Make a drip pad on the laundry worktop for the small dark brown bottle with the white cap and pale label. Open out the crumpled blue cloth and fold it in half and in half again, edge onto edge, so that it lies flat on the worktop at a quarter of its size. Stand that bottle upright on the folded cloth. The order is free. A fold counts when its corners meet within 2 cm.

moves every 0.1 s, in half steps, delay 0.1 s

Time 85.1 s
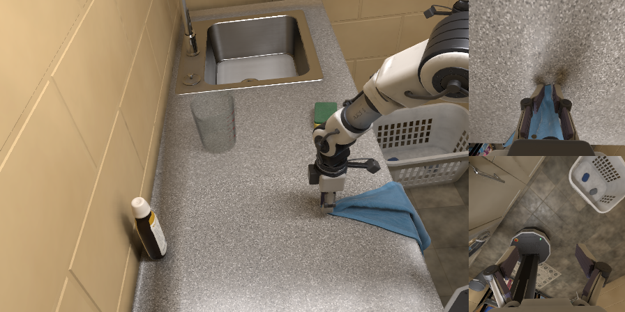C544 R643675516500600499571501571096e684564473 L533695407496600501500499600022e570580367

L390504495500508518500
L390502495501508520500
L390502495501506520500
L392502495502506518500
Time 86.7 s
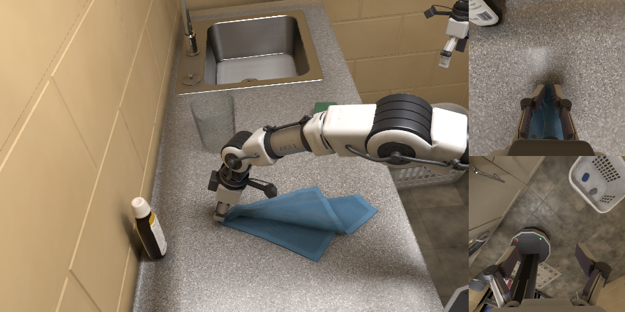C544 R643675516500600499571501571096e684564473 L471694406466594504514500599021e556612370

L530438502498500484503
L543420508497506477500
L554428507495520479500
L557454510493548481500
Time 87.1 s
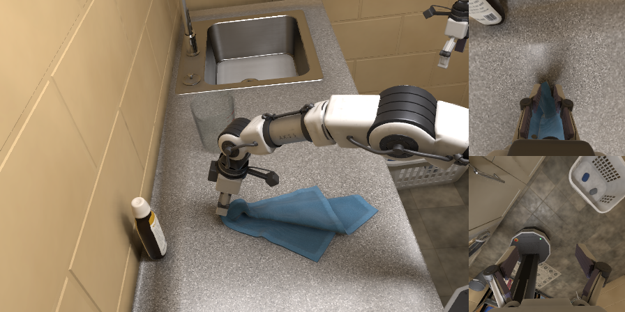C544 R643675516500600499571501571096e684564473 L475686407474597504515500599026e557606370

L559476510488578484500
L561494510488596486500
L563502511487600488500
L567504511487602488503
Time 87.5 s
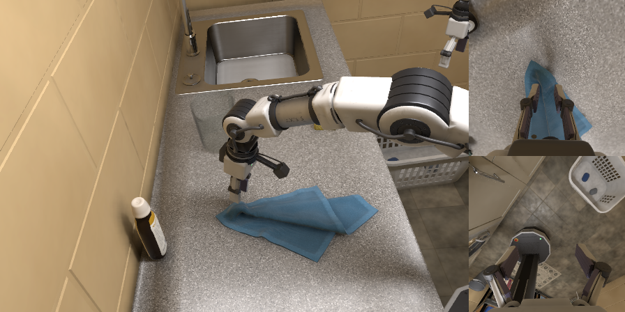C544 R643675516500600499571501571096e684564473 L486680410486599505555503584027e560599369

L569506511487602488500
L569506513487602488500
L567508511489600488500
L565508513493602493500
